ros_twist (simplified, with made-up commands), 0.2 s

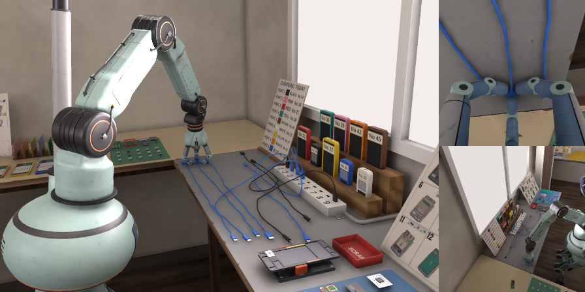R 393 389 3, 6 21 -97, -69 72 12, 14, tips 0 -15 132, 14 7 132, -12 8 131. Base. Camera -63 -1049 515, 34 89 -29, 93 -37 -4

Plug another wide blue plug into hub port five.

twist: {linear: {x: -0.001, y: 0.000, z: -0.010}, angular: {x: 0.00, y: 0.00, z: 0.00}}
gripper: {position: 0.016}
thumb: {thumb_x: 0.000, thumb_y: 0.000, thumb_z: 0.000}
index: {index_x: 0.000, index_y: 0.000, index_z: 0.000}
middle: {middle_x: -0.007, middle_y: -0.001, middle_z: 0.005}
cmd_vel: {linear: {x: 0.000, y: 0.000}, angular: {z: 0.00}}
